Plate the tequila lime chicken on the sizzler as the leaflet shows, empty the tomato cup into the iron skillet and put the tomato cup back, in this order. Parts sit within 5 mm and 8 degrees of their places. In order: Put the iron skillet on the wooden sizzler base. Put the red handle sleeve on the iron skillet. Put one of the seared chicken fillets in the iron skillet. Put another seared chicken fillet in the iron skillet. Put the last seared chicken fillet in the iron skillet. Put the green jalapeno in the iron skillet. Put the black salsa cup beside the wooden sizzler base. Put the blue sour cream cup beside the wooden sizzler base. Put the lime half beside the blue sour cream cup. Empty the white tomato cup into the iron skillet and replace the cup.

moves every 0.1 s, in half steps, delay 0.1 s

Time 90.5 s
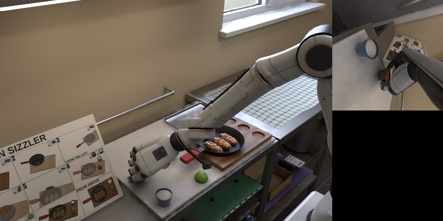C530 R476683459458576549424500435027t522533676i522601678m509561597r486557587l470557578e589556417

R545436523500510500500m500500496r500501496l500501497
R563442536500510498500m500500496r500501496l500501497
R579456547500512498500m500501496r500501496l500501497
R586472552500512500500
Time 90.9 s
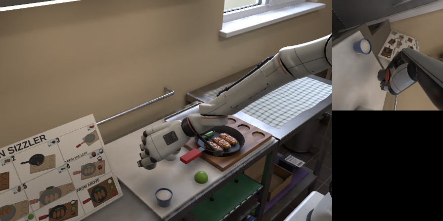C530 R489670466461576552420500440027t522532676i522601678m509562592r486558582l469558574e602551411

R587484554500510498500m500502498r499502498l500501498
R587490554502510498500
R589492555502512498500
R591496555500512498500m500501499r500502499
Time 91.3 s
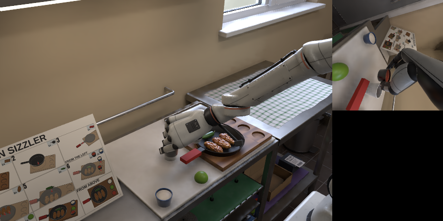C530 R508668478464576555416499446028t522532676i522601678m509564590r486560580l469559572e612549408

R591496555500512498500
R589498553501512496500
R589500553501512496500
R589500553500512498500
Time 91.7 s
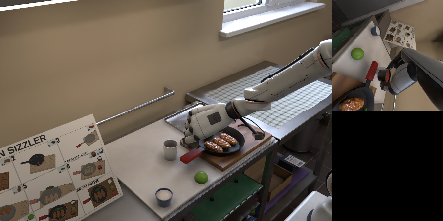C530 R527667489469576557412499453029t522532676i522601678m509564589r486561579l469559572e616548405

R593500553500512498500
R592500551499512496500
R590502551501512496500
R590502551502512498500
